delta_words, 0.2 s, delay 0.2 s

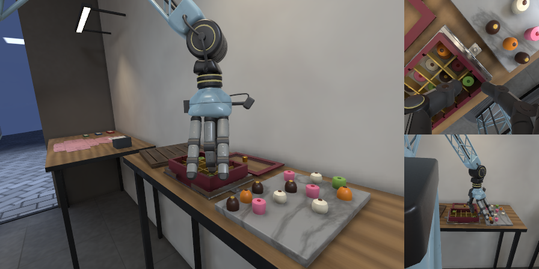R 18 155 474, -1 100 -7, -14 -7 -99, 31, tips 0 -28 176, 30 114 166, 0 26 178, -30 116 165. Camera 232, -1 18 98, 100 6 0

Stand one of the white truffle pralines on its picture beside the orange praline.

R right 67 up 7 near 50 tipaway 1 ccw 14 open 2t500499500i500509493m500501500r500507494
